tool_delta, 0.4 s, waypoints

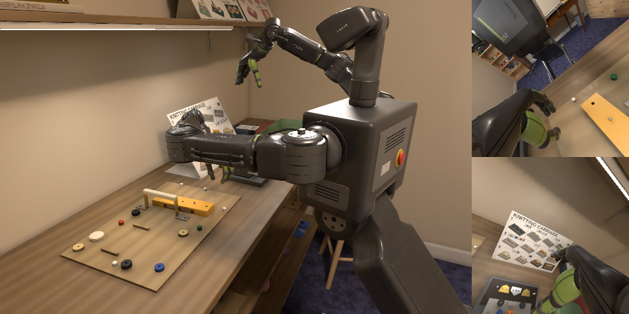R 46 188 1262, 0 100 0, -71 0 70, 96, tips 15 -12 123, 21 106 124, 4 106 125, -13 107 122, -28 104 102. L -68 478 1007, 0 100 0, -88 0 47, 29, tips 15 -25 124, 24 -68 125, 6 -69 126, -10 -40 66, -21 -39 60. Base. Camera 574, -1 37 93, 100 1 0

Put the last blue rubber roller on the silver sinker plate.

R499501501t500500500 L499500500500500500499t500500500i500500500m500500500r500500499l499500500 B493514537
